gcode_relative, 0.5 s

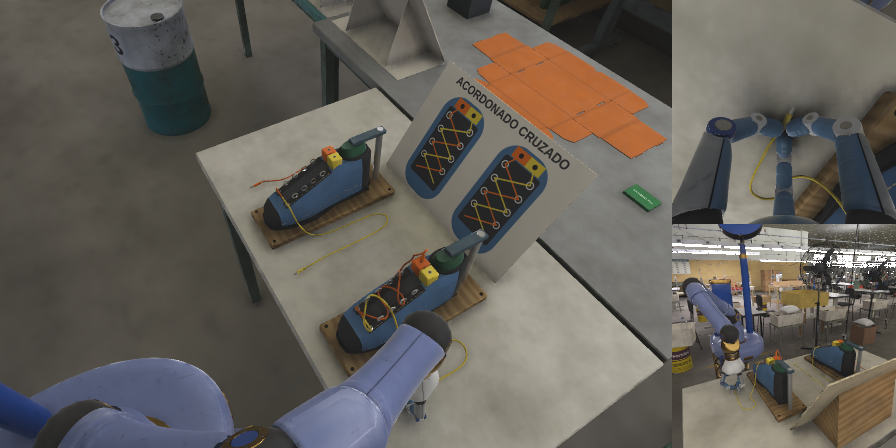R 520 -116 0, 0 -1 -100, 19 98 -1, 5, tips 0 -10 133, 10 6 133, -9 5 133. Base. Camera 279 -277 856, 31 53 -79, 86 -50 0

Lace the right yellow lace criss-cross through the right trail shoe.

G91 G1 X-0.6 Y0.5 Z-0.5 A0.0 B0.0 C0.0 S1.5
M100 (thumb) 0.0 -3.9 0.1
M100 (index) 3.7 1.6 0.1
M100 (middle) 5.1 -3.6 0.4
